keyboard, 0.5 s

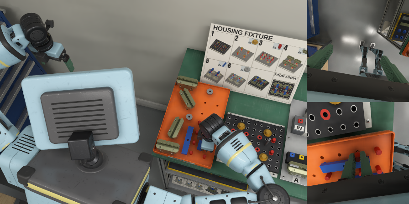R 126 1242 417, 0 100 0, -26 0 -97, 12. L -438 933 644, 0 100 0, 94 0 -35, 110. Base. Camera 1294, -7 89 45, 100 8 0

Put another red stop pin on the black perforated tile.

R> d25 r77 w4 q1 x12
